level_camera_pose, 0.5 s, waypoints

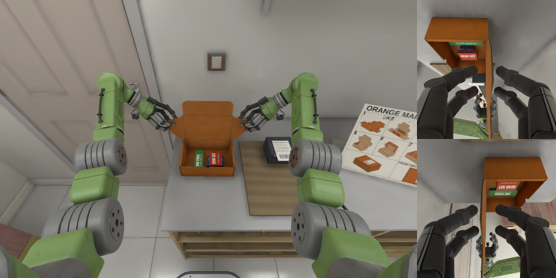R 156 522 559, -71 71 1, 0 1 -100, 25, tips 19 -20 147, 18 21 146, -18 21 146, -18 -20 146. L -163 521 563, 71 71 1, 1 -2 100, 26, tips 19 21 146, 18 -21 146, -18 -20 147, -18 20 147. Base. Head 0 48. Camera 1569, 0 75 67, 100 0 0
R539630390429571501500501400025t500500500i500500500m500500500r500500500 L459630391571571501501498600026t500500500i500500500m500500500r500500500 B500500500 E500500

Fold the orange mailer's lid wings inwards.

R536634390429571501500501400020t500501500i500498501m500498501r500501501 L462634391571571501500498600022t500498501i500502500m500501500r500499500
